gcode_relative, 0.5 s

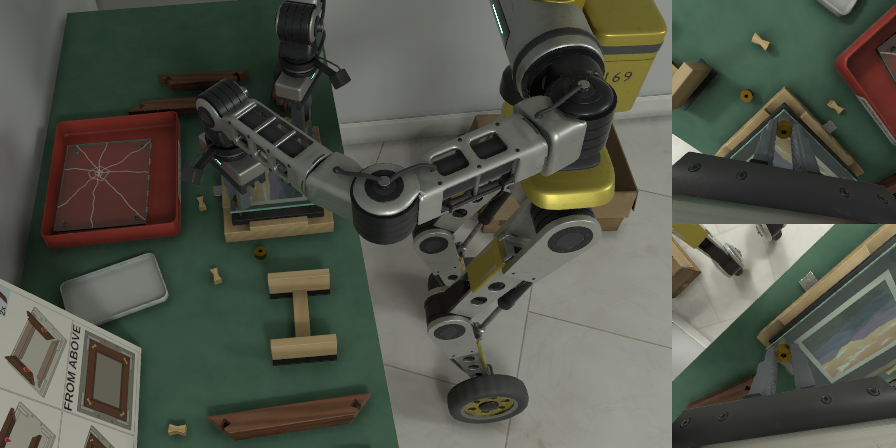R 426 -44 933, 0 0 -100, 40 92 0, 19. L 539 140 933, 0 0 -100, 60 -80 0, 20. Base. Camera 424 892 1834, -4 -61 -80, -100 6 0

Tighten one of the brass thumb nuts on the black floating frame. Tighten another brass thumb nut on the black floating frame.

T1 G91 G1 X-0.1 Y0.4 Z-0.3 A-0.2 B0.0 C-45.4 S31.4
T2 G91 G1 X-0.3 Y-0.5 Z0.0 A0.0 B0.0 C-45.3 S33.7
